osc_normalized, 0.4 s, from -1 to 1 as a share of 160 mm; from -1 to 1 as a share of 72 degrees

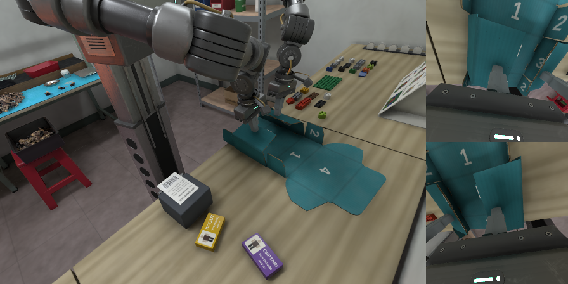R 397 50 117, 6 18 -98, -35 -92 -19, 0. L 444 174 118, -7 -18 -98, -35 -92 19, 0. Base. Camera 633 -569 596, -44 65 -62, 87 48 -12

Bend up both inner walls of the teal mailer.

[-0.018, -0.040, 0.298, -0.059, 0.022, 0.001, 1.00, 0.021, 0.040, 0.294, 0.058, -0.026, 0.001, 1.00, 0.000, 0.000, 0.000]
